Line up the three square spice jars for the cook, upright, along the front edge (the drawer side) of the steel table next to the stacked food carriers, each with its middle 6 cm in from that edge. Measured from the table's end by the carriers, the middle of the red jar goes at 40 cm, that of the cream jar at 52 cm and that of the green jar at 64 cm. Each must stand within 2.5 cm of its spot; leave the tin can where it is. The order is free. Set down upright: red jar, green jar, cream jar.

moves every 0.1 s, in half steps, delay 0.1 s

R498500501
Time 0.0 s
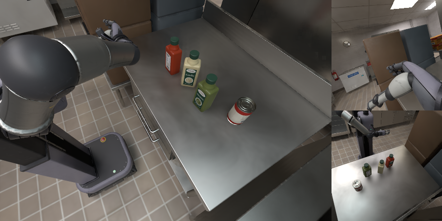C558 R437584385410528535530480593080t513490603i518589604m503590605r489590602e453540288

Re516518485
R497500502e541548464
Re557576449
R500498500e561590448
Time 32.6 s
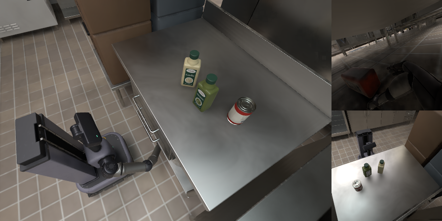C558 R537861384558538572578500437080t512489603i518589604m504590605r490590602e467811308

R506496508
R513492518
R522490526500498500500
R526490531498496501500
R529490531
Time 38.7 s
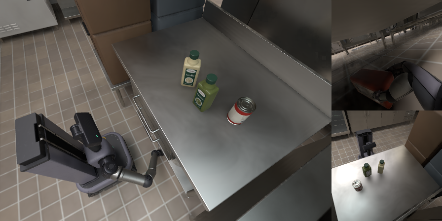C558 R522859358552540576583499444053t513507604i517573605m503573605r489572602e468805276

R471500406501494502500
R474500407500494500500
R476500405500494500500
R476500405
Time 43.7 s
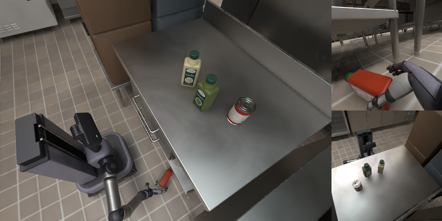C558 R498855280540556572588500452080t513489603i517588605m503590605r489590602e431772230

R507468520460504523500
R509474521458504524500
R510478523458504524500
R512482526457506525500
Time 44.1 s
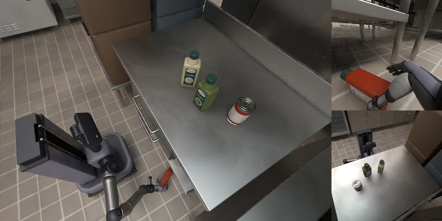C558 R499850282533576556586500449080t513489603i517588605m503590605r489590602e429765230

R515486529458506524500
R515490534463504523500
R517494535469504521500
R518498537478504514500
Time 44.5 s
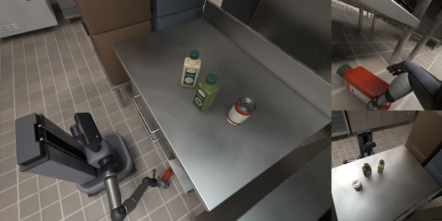C558 R502848287523591535584500446080t513489603i517588605m503590605r489590602e437767233

R521502537
R521504534503502498500
R517506529514502492500
R513506520517502489500
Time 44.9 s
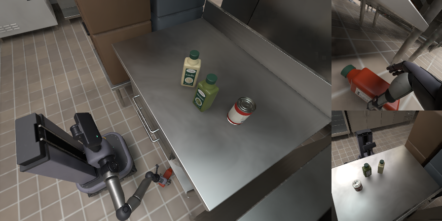C558 R506849292522592533583500445080t513489603i517588605m503590605r489590602e441773235

R507504512514500489500
R503502508510500493500
hold
hold
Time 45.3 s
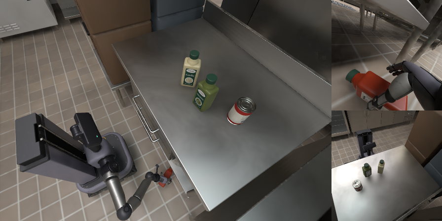C558 R507849294526589538583500445080t513489603i517588605m503590605r489590602e441774235

R500498500502500499500
hold
hold
hold
hold
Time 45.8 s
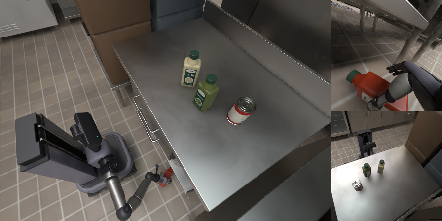C558 R507849294526588539583500445080t513489603i517588605m503590605r489590602e441774235

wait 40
R500514500
R499528498
R499546498
R499554498
R499552498500498500500
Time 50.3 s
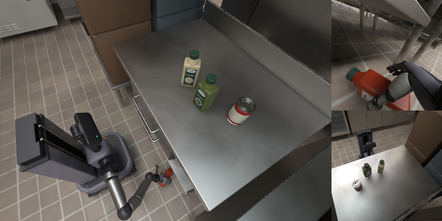C558 R507853294526588539583500445080t513489603i517588605m503590605r489590602e442776235

R499544498
R500526500
hold
hold
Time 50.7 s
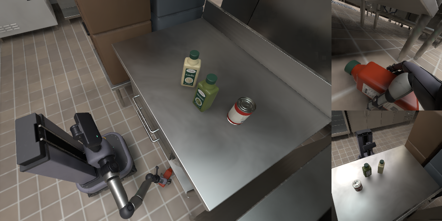C558 R507861294526588539584500445080t513489603i517588605m503590605r489590602e444780236

R500500500
hold
hold
hold
hold
hold
R502498499
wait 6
R500500503t500506502i500498501m500498500r500498500
Rt500516502i500489501m500489500r500489500
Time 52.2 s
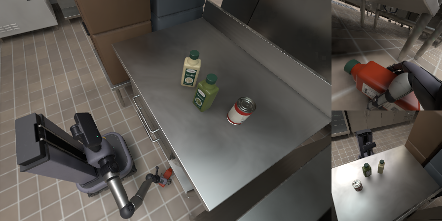C558 R507861294526588539584500445080t513489603i517588605m503590605r489590602e444780236

R500494503t500516501i500488501m500488500r500489500
R500486500i500489500m500489500r500489500
R499474498t500509499i500491499m500488499r500489500
R496464495t500498500i500490500m500488500r500489500
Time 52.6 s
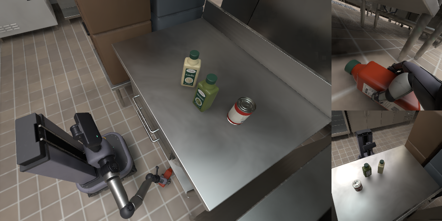C558 R507861294526588539584500445060t513504605i517576606m503578605r489579602e444780236

R497464492t500506500i500501500m500501500r500496500
R495468494t501523498i500494500m500501500r500499500
R496478495t503540491i500487499m500497499r500499500
Rt504543487i500479497m500490498r501495499
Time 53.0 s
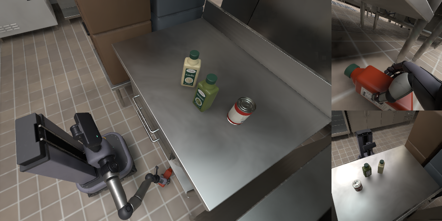C558 R506856293526588539584500445053t513508605i517573606m503574605r489573603e442776235

Rt504539488i500476497m500488498
Rt503540487i500473495m500485497
Rr501493500
Ri500473496
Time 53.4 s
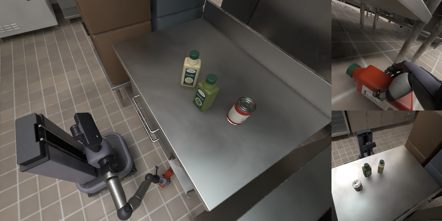C558 R506855293526588539584500445051t513509605i517573605m503574605r489573602e442776235

R498498497t502538488i500476496m501488498
R493500490t502535490i500480498m501489499
R489502483t502533492i500481498m500490499r500495500
R487502480t502531493i500482498m500491499e494480499
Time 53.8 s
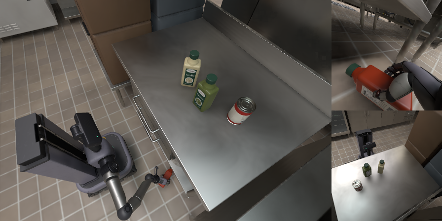C558 R505855292526588539584500445052t513509605i518573605m504573605r489573602e441775234

R488498481t501530493
Rt501529494i500483499
R496494495
Rt502531493i500482498
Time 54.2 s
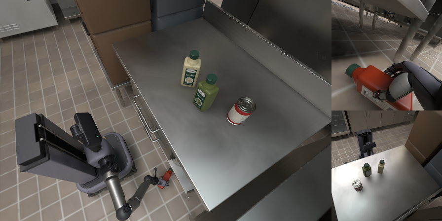C558 R504856289526588539584500445052t513508605i518573605m503573605r489573602e440772234

Rt502535490i499479497m500489498
Rt503538489i499477497r501494499
R500498500t502531493i500482498m500491499r501495500
Rt500511499i501494500m500497500r500499500
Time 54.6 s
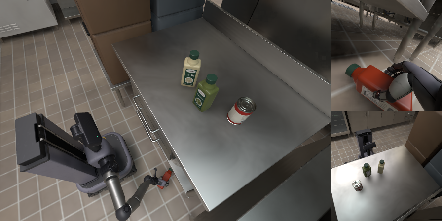C558 R504855289526588539584500445052t513508605i517573605m503573605r489573602e440772234

Rt500499500i501501500m500501500r500501500
Rt500498500i500502500m500502500r500502500
Rt500497500i500504500m500504500r500504500
Rt501497500i500505500m500505500r500505500
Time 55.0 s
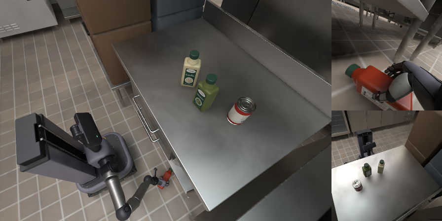C558 R504855290526588539584500445057t512505605i517574605m503575605r489574602e440772234

Rt501487499i500512500m500512500r500510500
Ri500509500m500509500r500509500
Rt500493500i500503500m500504500r500504500
hold
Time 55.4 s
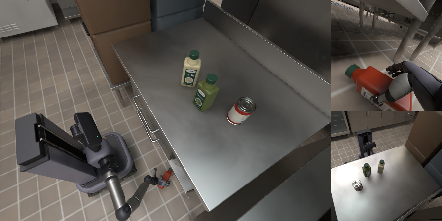C558 R504855289526588539584500445079t513493604i518586605m503585605r489585603e440772234

Ri500498500
Rt500502500
R500498500498500501500
R500500500494500502500
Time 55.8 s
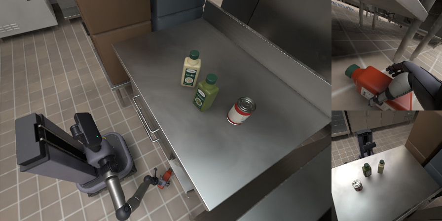C558 R504855289526588539584500445076t513495605i517583606m503584605r489584602e440772234

R501500502489502506500
R502502503481502512500
R504504505473502518500
R505506506465500524500
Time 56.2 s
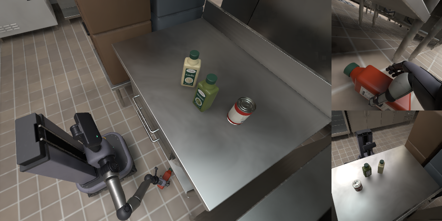C558 R504856289521593531583499444076t513495604i517584605m503584605r489584602e442775235

R505508506459500526500
R503508508458500527500
R503510508458500527500
R504512509459500529500
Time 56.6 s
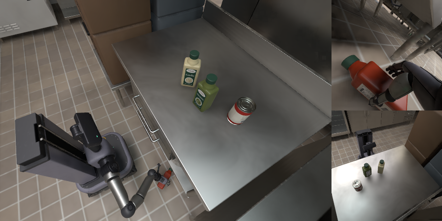C558 R504858290507599509583499444076t513495604i517584605m503584605r489584603e447784238

R504514509459500529500
R505514506459500526500
R505514506463500523500
R504510505471500517500e523550540
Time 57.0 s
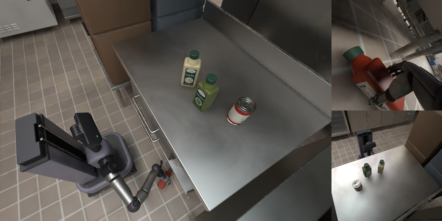C558 R505860290493599489583500444076t513495604i517584605m503584605r489584603e452792244

R502508506478500514500
hold
hold
hold
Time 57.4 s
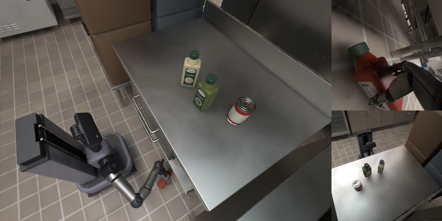C558 R505861290485596477583500444076t513495604i517584605m503584605r489584603e455799249

hold
Rt500505500i500496500m500496500r500497500
Rt500513500i500488500m500488500r500489500
hold
Rt500512500i500490500m500488500r500489500
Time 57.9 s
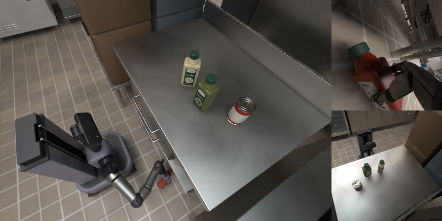C558 R505861290485596477583500444061t513503605i517576606m503577606r489577603e455799249

Rt500503500i500501500m501500500r500495500
Rt500517499i500494500m500499499
Rt502532495i500485499m500494499r501496499
Rt503542489i500478497m500490498r501494499
Rm500490498
R500490497t503542487i499475495m501486497r500493499
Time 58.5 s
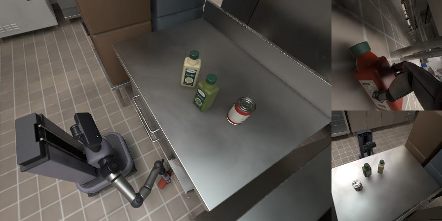C558 R505861290485596477583500444052t513508605i518572606m503573605r489572602e455799249

R499482496
R497470492m500486498e500474490
R494460489t501541488i500475496m500487498r501493500
R493460488t500539489i500476496m500488498
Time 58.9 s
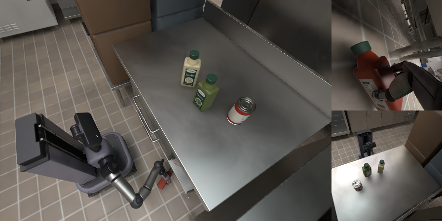C558 R504859290485596477583500444051t515508605i517572605m503572605r489572602e455798249

R492464489t499536490i500478497m501489498
R495474494t499533492i500480498m501490499r500494500
R498482497t498531493i500481498r500495499
Rt498530493i500482498m500491499
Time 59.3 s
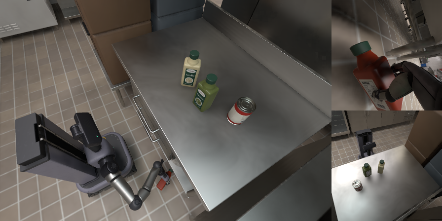C558 R503854288485596477583500444052t515508605i518572606m504572605r489572602e454793246

Rt498531493
Rt499532492i500481497m500490498
Rt499535491i500479497m501489498r501494500
R498492497502500499500t500537490i499478497
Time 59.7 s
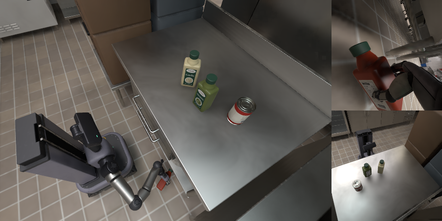C558 R503854288485596477583500444052t514507605i518572605m503572605r489572602e454793246

R494488492506500495500i499479497
R489480483514500489500m500489498
R485472476524498485500
R479466473532496483500t500536491
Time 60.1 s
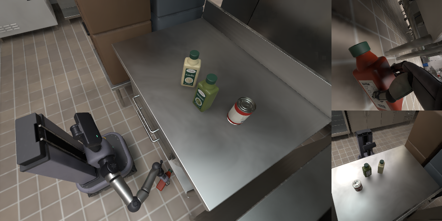C558 R502852286490598484583500445052t513507605i518572605m504572605r490572602e451788242

R477464473538492481500
R475464477543490480500
R475464481544488482500
R474466485545486483500
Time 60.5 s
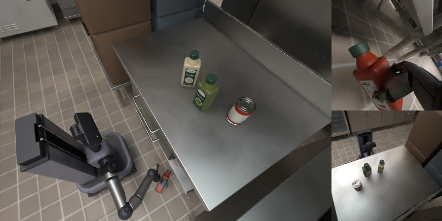C558 R498847282501600506586502449052t513507605i517572605m504572605r490572602e439771234

R476466488545484483500
R476466491545484486500
R475466494545482486500t501535491i500480497
R475466497544480489500
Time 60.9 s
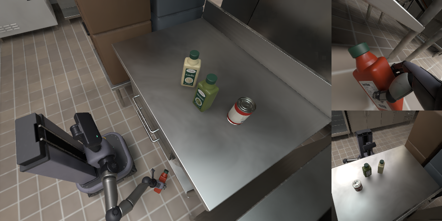C558 R495842282508595532591506459052t512507605i517572605m503572605r490572602e426759231

R476466498544478489500
R476468501544478489500
R474468502544476489500
R474468502544476492500
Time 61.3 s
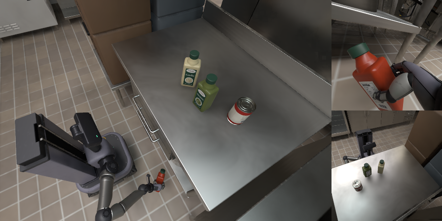C558 R491838282509585552595508470052t512507604i518571605m504572605r490572602e418755230

R474468505542474493500t503535492r500494500
R474468505542474493500
R473466508542474493500
R473466508542472493500
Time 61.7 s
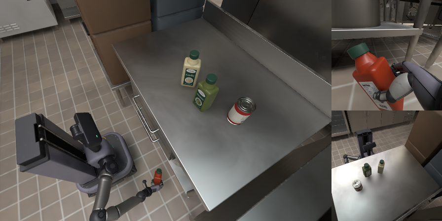C558 R487832284504569572599509486052t511507604i518571605m503572605r489573602e411755229

R473466511542472496500t504534492i499481497m500490498
R473466511542470496500
R471466512542470496500
R471466512539470495500
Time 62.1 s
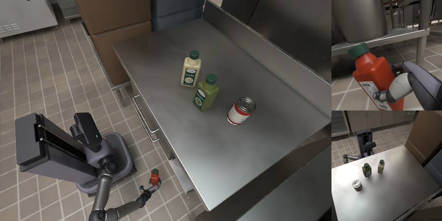C558 R482827286493550586600507504052t512507604i517571605m503572605r489572602e409756229

R471466512538472497500
R476470511530476497500
R482476509523480497500
R488484507516486498500
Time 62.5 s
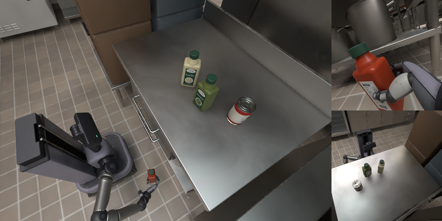C558 R477821288479531593598501522052t512507604i517571605m503572605r489572602e411759228

hold
R497494502
Rt505534492r500495500
hold
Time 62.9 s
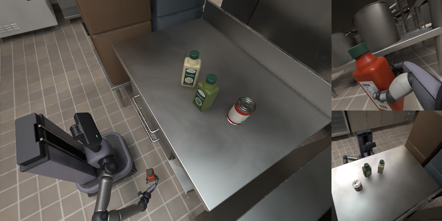C558 R476820289476528593597500525052t512507604i517571605m503572605r489572602e412760228

hold
R500496500
R500490500
R500484500e496490498
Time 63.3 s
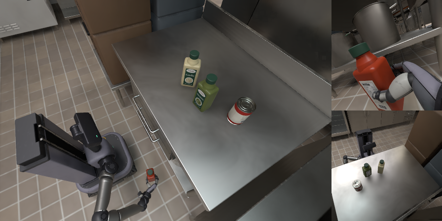C558 R476820289476528593597500525052t513507605i517571605m503572605r489572602e412760228

R500476500e497482500
R500468500e499470498
R500460500e500462500
R500450500e500454500
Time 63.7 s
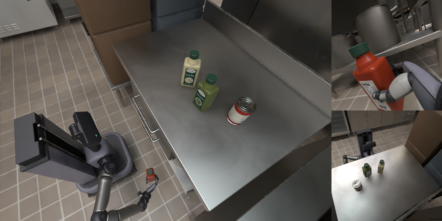C558 R476815289476528593597500525052t513507605i517571605m503572605r489572602e411756228

R500444500e497448500
R500436500e496442501
R500434500e496442501
R498436501e496442501
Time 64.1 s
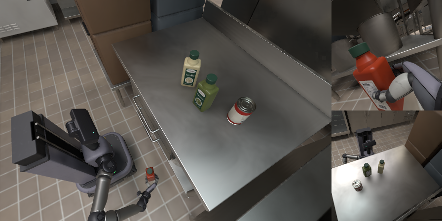C558 R476807289476528593597500525052t513507605i517571605m503572605r489572602e411749228

R498440501501500502500e497446500
R500444500e500446500
R500444500e500448500
R501446502t502534492i501481498r500494499e502448499
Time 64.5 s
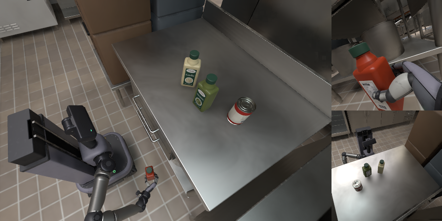C558 R476796289476528593597500525052t513507605i517571605m503572605r489572602e411738228

R501442502e500446500
R500444500e500446500
R500444500e500446500
R500444500t503535492m501490499e500446500
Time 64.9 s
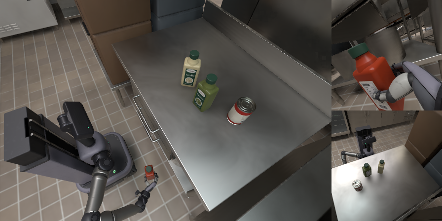C558 R476789289476528593597500525052t512507604i517571605m503572605r488572602e411731228

R500444500e500446500
R500444500e500448500
R500444500e500448500
R500446500e500448500
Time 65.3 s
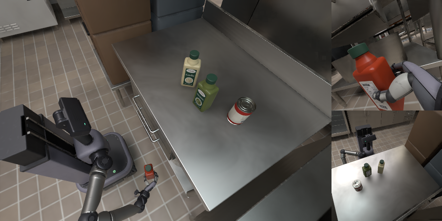C558 R476779289476528593597500525052t512507605i517572605m503572605r488572602e411720228

R500446500t504536491i500480497e500448500
R498446501e500448500
R500444503e500448500
R500444503e499448498
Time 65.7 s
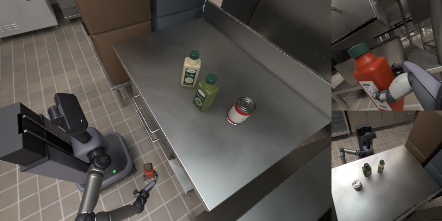C558 R476770289476528593597500525052t512507605i517571605m503572605r488572602e411711228

R500444500e500446500
R500446500e500448500
R500450500e500450500
R500450500e500452500
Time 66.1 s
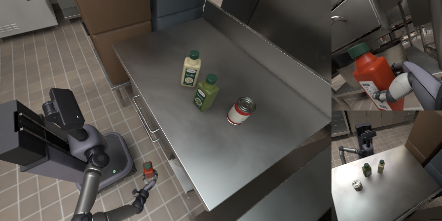C558 R476762289476528593597500525052t512507605i517571605m503572605r488572602e411703228

R500448500e500452500
R500446500e500450500
R500446503e500450500
R500448503e500450500
